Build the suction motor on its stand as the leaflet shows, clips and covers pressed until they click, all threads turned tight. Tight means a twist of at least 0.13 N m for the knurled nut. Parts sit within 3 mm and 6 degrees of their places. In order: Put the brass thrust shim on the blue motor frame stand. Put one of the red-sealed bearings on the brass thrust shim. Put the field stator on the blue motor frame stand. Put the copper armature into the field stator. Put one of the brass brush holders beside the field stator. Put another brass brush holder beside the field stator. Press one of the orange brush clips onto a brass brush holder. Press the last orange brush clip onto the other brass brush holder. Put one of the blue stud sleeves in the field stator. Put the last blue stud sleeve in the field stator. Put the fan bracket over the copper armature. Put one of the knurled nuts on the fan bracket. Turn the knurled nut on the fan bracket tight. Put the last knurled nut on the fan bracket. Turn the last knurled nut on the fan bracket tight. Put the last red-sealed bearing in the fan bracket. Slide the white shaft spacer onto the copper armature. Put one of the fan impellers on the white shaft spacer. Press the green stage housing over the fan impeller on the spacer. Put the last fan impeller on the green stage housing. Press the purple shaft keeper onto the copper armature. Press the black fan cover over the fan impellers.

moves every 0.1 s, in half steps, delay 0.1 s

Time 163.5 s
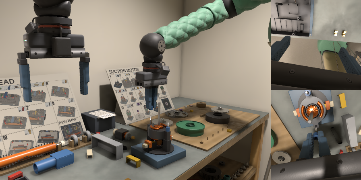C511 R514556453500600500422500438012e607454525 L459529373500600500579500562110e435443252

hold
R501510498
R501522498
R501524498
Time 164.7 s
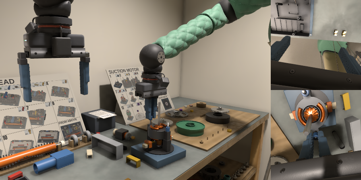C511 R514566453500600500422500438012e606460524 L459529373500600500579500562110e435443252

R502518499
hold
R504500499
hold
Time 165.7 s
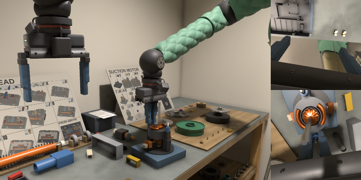C511 R514569453500600499422500438022e606462523 L459529373500600500579500562110e435443253

hold
hold
hold
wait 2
R504480501
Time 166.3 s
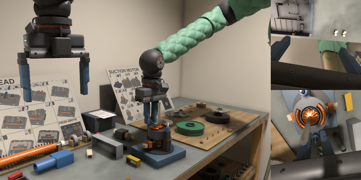C511 R514570453500600500422500438021e606462523 L459529373500600500579500562110e435443252

R505462503
R509446518
R519446536500500500503
R532468568500502500500
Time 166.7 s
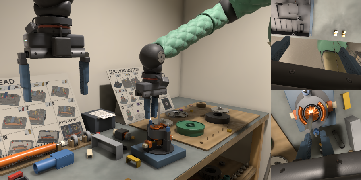C511 R515563454500600500422500438021e608458524 L459529373500600500579500562110e435443253

R541498590500504500506e561482518
R544516602e565486516
R544518602500502500500
R543518604500504500500
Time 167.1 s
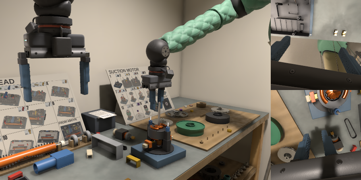C511 R522561471500600500420500439027e621453529 L459529373500600500579500562110e435443253

R542516600500504500504
R542516602500504500500
R545518604502504499503e549496504
R544518602e547496503
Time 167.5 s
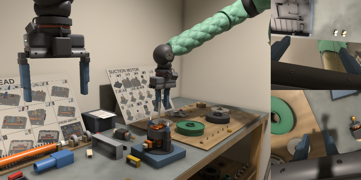C511 R530565493500600499419500441031e636452531 L459529373500600500579500562110e435443252

R544516602500502500500e540500501
R545518604500504500500e537504500
R544518602501504502504e533504499
R545518604502504501500
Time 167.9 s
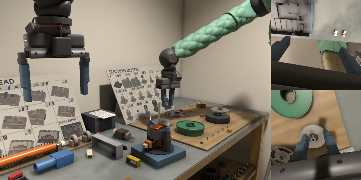C511 R538569515500600499418500443034e647451531 L459529373500600500579500562110e435443252

R544516602502502499503
R543518604500502500500
R542518600500504500500e514510498
R544518602e508510498
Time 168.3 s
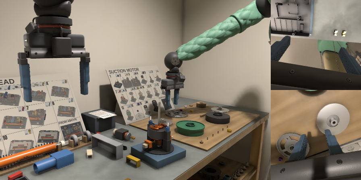C511 R547574537500600500417500445041e655452531 L459529373500600500579500562110e435442252

R544516600502504501504e501516498
R542516594e499514498
R535516577
R523518552500502500500
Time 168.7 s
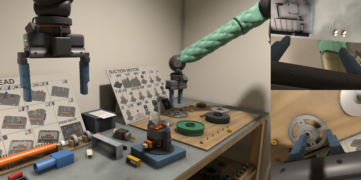C511 R555578558500600500415500447045e659453530 L459529373500600500579500562110e435442252

R511520524
R504516505
hold
hold
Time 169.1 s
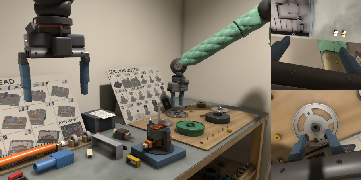C511 R558582565500600499415500448045e658456530 L459529373500600500579500562110e435443252

hold
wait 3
R501498498
hold
hold
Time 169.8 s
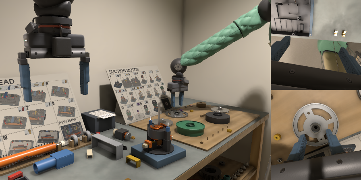C511 R558582565500600500415500448045e658456530 L459529373500600500579500562110e435443252

hold
R504512501
R504526501
R504538499
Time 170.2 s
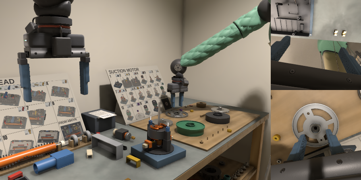C511 R558584565500600500415500448045e658457530 L459529372500600500579500562110e435443252

R502542499
R502536499
R502524499e474518497
R504510499
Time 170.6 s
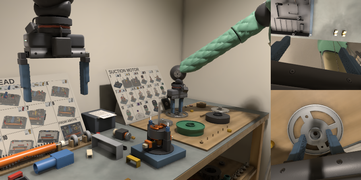C511 R558592565500600500415500448045e655462529 L459529373500600500579500562110e435443252

hold
hold
R504498499500500500460
R504498499500500500460
R504498499500500500460
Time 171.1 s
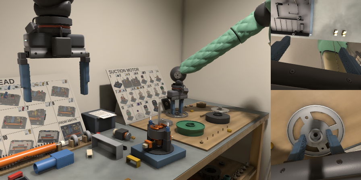C511 R558593565500600500415500448045e654462529 L459529372500600500579500562110e435443252

R502498499500500500460
R502498499500500500490
R502498499500500500490
R504498499500500500490
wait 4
R502482499
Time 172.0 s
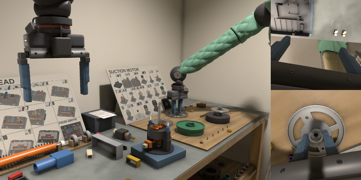C511 R558593565500600500415500448031e654462529 L459529373500600500579500562110e435443252

R501464498
R497442484
R492432465
R482432439e502468506
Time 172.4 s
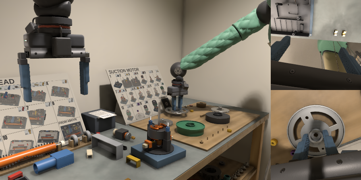C511 R558585563500600500415500448031e657459529 L459529373500600500579500562110e435443252

R475446415500502500500e491474505
R470452403e485480504
R469454401500502500500e480486504
R469454401e480486504
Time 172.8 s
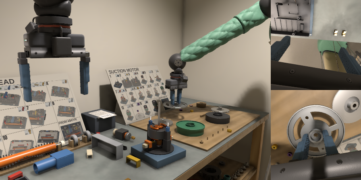C511 R552574545500600501414500449031e659452530 L459529372500600500579500562110e435442252

R472454402498502501500e478486504
R473454400e472490504
R471452400500502500500e468492503
R472454404500502500500e461492503
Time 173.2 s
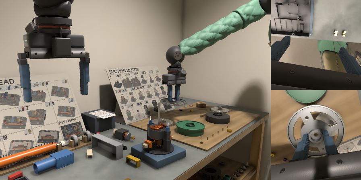C511 R546565525500600500413500450031e657448531 L459529373500600500579500562110e435443252

R472454402e459490503
R473454401
R471454400498502501500
R472456402
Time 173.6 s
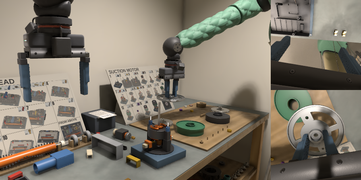C511 R539556504500600501413500451031e651445532 L459529373500600500579500562110e435443252

R472454402500502500500e440490501
R472452402
R472454404
R473454401498502501500
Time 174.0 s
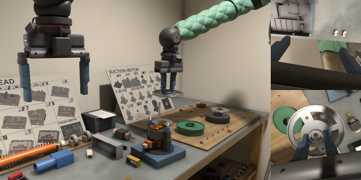C511 R533547484500600501412500452031e641443532 L459529373500600500579500562110e435443252

R473452400
R473452400e420494490
R472454402500502500500e413488488
R472456402
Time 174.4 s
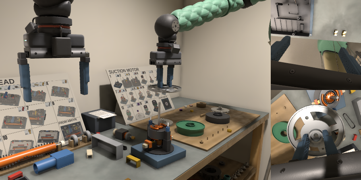C511 R527538463500600500412500453031e627442531 L459529373500600500579500562110e435443252

R473466408
R481494428
R489524453
R498536480
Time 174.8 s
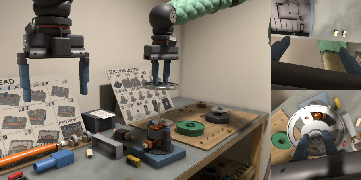C511 R521534446500600501411500454031e611441528 L459529372500600500579500562110e435443252

R503532495500502500500
R504528501
R504524499
R503516497
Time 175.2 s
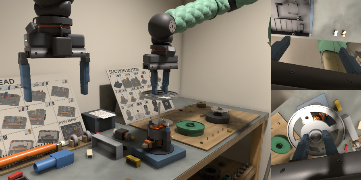C511 R521542445500600500411500454031e608446526 L459529373500600500579500562110e435443253

hold
hold
hold
hold
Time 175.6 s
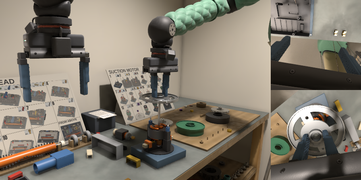C511 R521543444500600501411500454031e608448526 L459529372500600500579500562110e435443252

hold
R504496501
hold
hold
hold
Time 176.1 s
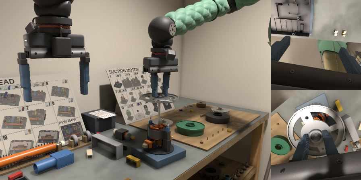C511 R521543444500600500411500454031e608448526 L459529373500600500579500562110e435443253

R502506499498500501500
R502514499496500501500
R504518501e495508497
R504516501e493510496
R502522499500500500500e490516495
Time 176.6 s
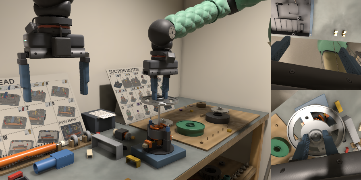C511 R521546445500600499411499454031e609450526 L459529373500600500579500562110e435443253

R502534499
R504544499
R504548499
R502538499
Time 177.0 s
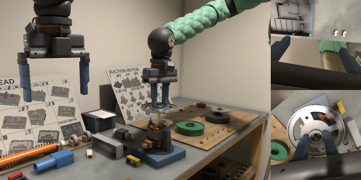C511 R521553445500600499411500454031e608454525 L459529373500600500579500562110e435443253

R504530499
R502520501
R502514501
R504512499
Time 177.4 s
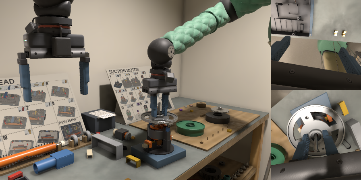C511 R521561445500600499411499454031e607459524 L459529373500600500579500562110e435443253

R504514499
R502514499
R502512499
R502506499
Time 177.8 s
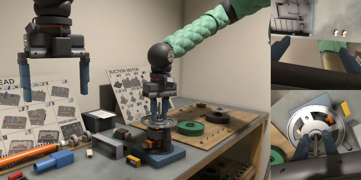C511 R521564445500600499411499454031e607461524 L459529373500600500579500562110e435443253

hold
hold
hold
R502500499500500500510
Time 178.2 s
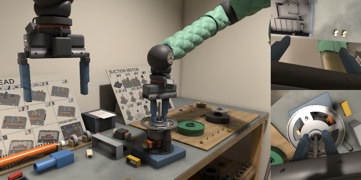C511 R521565445500600499411500455031e607462523 L459529373500600500579500562110e435443253

hold
hold
hold
hold
hold
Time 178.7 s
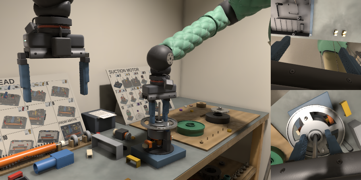C511 R521566445500600499411500455041e607462523 L459529373500600500579500562110e435443253

R504482499
R504462499
R502440499e496462507
R504424499
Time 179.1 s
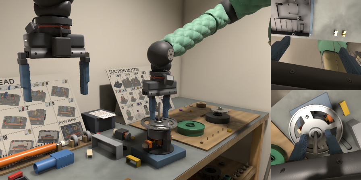C511 R521561445500600499411500455041e607460524 L459529373500600500579500562110e435443253

R504412501
R512410505
R533426520500498500500
R560458535
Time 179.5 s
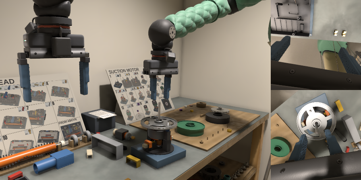C511 R522543445500600499411500455041e609449526 L459529373500600500579500562110e435443253

R579496548500498500500e583484520
R587526554500498500497
R589540555
R586540552500498500500
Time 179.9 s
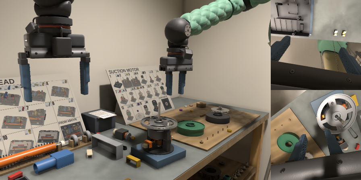C511 R538544456500600499412499453038e627445531 L459529373500600500579500562110e435443253

R586542552502498499500
R586542552502498499500e592506500
R584540553e589500497
R587540554500498500497
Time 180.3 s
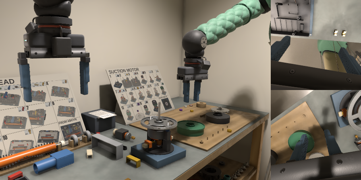C511 R555553467500600499412500452038e648447532 L459529373500600500579500562110e435443252

R589542555
R588542553502498499500
R586540552502496499500
R584540553e580498483
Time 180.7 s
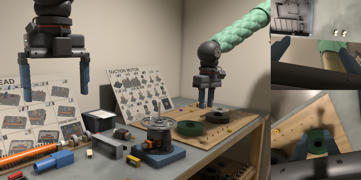C511 R573562479500600500413500451035e670448529 L459529373500600500579500562110e435443252

R584540553500498500500e581502478
R585540555500498500497e591518469
R588542553e590520466
R588540552
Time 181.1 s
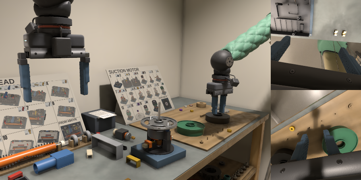C511 R590571490501600499414500449032e689449524 L459529373500600500579500562110e435443252

R577536549502498501500
R566532541
R541530526
R520528511500500500500
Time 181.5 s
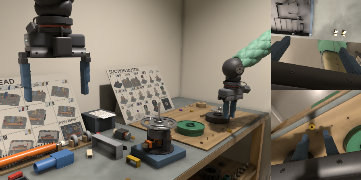C511 R605579500500600500414500448032e704450518 L459529373500600500579500562110e435443252

R505518503
hold
R501498498
hold
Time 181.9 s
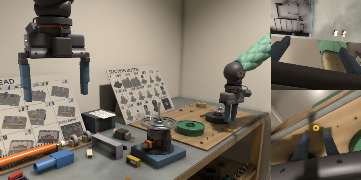C511 R606583501500600500414500448032e705451517 L459529373500600500579500562110e435443253

hold
hold
R501498498
R499498496
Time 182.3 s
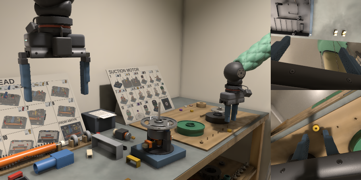C511 R606582500500600500414500448032e705451517 L459529373500600500579500562110e435443252

hold
hold
R502498499
hold
R502506499
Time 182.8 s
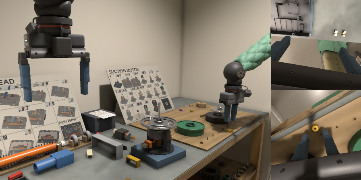C511 R606583500500600500415500448032e705451518 L459529373500600500579500562110e435443252

R504520499e492520500
R504534499e491532498
R504544499
R502542499
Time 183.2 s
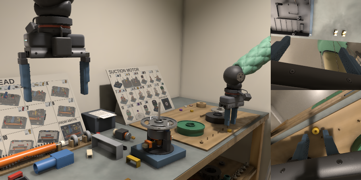C511 R606588500500600500415500448032e705454517 L459529373500600500579500562110e435443252

R500532500
R501518498
R501506498
hold
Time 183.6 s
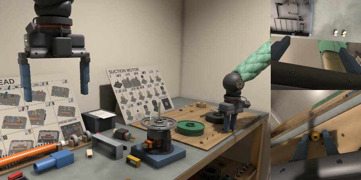C511 R606594500500600500415500448032e702458518 L459529373500600500579500562110e435443252

R502498499500500500468
hold
hold
hold
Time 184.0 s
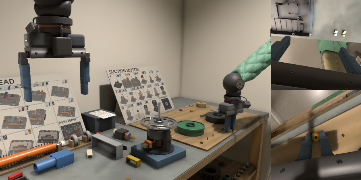C511 R606594500500600500415500448017e702458518 L459529373500600500579500562110e435443252

hold
hold
R501480498
R499462496500498500500
R487446491500494500500
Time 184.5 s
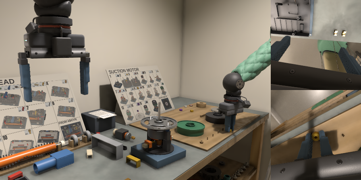C511 R606593500500600500415500448017e702458518 L459529373500600500579500562110e435443252

R470440484500486500500
R448446471500476500500
R426456461500466500500
R416464456500462500500e411500536
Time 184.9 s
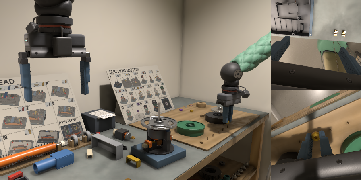C511 R600582497500600500420500440017e701455519 L459529372500600500579500562110e435443252

R412464455500460500500e402498537
R414464456500462500500e403498532
R416464454500462500500e400498529
R418466455500462500500e395494526
